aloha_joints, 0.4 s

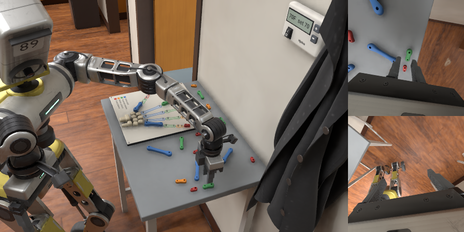R joints 5 113 28 127 -51 100 -135, 265 -305 295, 0 0 -100, 0 -100 0, 110. L joints 90 5 -104 42 -79 80 66, 589 79 55, 0 0 -100, 50 -86 0, 28. Torso joints 411. Base. Camera 644 -665 910, -18 76 -63, 97 24 1
[1.569, 0.093, -1.822, 0.739, -1.384, 1.404, 1.157, 0.26, 0.096, 1.965, 0.488, 2.216, -0.895, 1.754, -2.350, 1.00, 0.411, 0.000, 0.000, 0.000]

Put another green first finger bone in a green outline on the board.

[1.538, 0.049, -1.824, 0.659, -1.387, 1.392, 1.138, 0.26, 0.096, 1.966, 0.488, 2.216, -0.894, 1.753, -2.350, 1.00, 0.411, 0.000, 0.000, 0.000]
